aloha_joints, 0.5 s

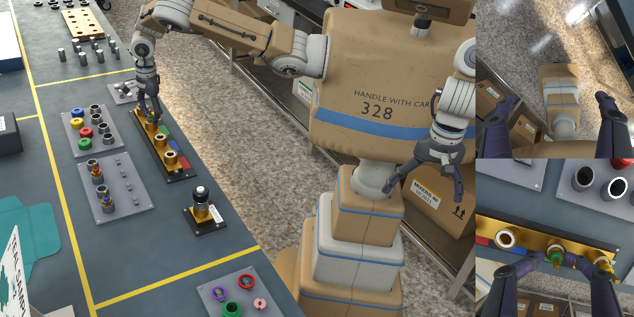R joints -26 118 -113 90 53 24 -126, -62 -692 65, 0 0 -100, -65 -76 0, 30, tips 0 -24 146, 0 22 146. L joints 121 -2 -89 105 -81 29 -71, 282 31 193, 0 0 -100, 0 -100 0, 126, tips 0 75 146, 0 -74 147. Torso joints 502. Base. Camera 1032 -276 828, -77 -10 -63, -16 99 4
[2.113, -0.029, -1.560, 1.838, -1.414, 0.499, -1.231, 1.00, 0.000, 0.075, 0.146, 0.000, -0.074, 0.147, -0.454, 2.054, -1.969, 1.572, 0.923, 0.422, -2.199, 0.23, 0.000, -0.024, 0.146, 0.000, 0.022, 0.146, 0.502, 0.000, 0.000, 0.000]

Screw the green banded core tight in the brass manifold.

[2.113, -0.029, -1.560, 1.838, -1.414, 0.500, -1.231, 1.00, 0.000, 0.075, 0.146, 0.000, -0.074, 0.147, -0.449, 2.054, -1.972, 1.572, 0.925, 0.420, -2.198, 0.16, 0.000, -0.019, 0.146, 0.000, 0.018, 0.146, 0.502, 0.000, 0.000, 0.000]
